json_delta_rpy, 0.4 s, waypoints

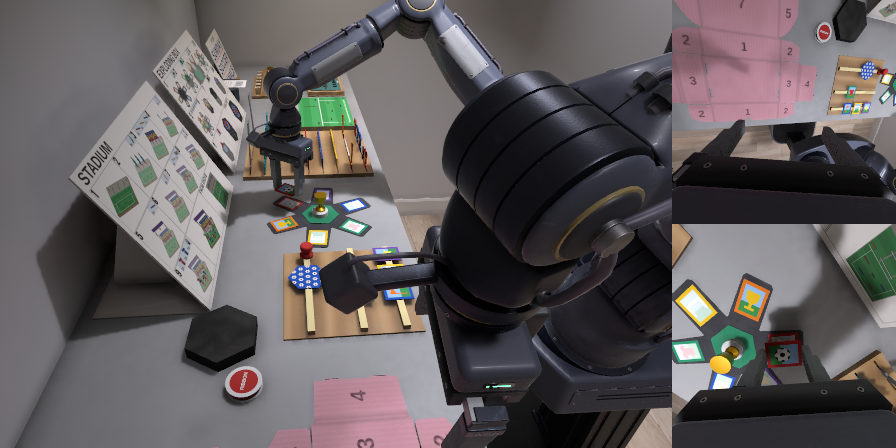R 532 -298 47, 0 1 -100, 81 -58 -1, 49. L 383 371 254, 0 -26 -97, 0 -97 26, 110. Base. Camera 491 612 567, -6 -82 -57, -100 7 1

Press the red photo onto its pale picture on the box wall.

{"right": {"position": {"x": 0.6, "y": -0.8, "z": -12.8}, "rotation": {"roll": -0.2, "pitch": -0.2, "yaw": 0.1}, "grip": 0.42}, "left": {"position": {"x": 0.0, "y": 0.3, "z": -0.1}}, "base": {"forward": 0.1, "left": -0.1, "turn_left": 0.0}}
